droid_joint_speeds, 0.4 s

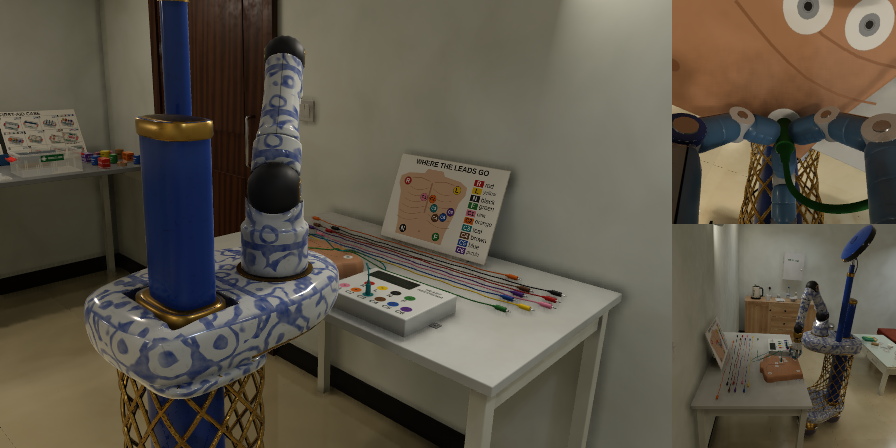R joints -43 35 2 129 -6 16 142, 306 247 55, 1 0 -100, -1 -100 0, 8, tips 0 -12 132, 10 6 132, -10 5 131. Torso joints 590. Base. Camera -685 -889 614, 69 66 -28, 70 -72 3

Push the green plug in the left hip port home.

[0.00, -0.01, 0.00, 0.00, 0.00, 0.00, 0.00, 0.89, 0.000, -0.018, 0.002, 0.017, 0.010, 0.003, -0.017, 0.011, 0.003, 0.001, 0.000, 0.000, 0.000]
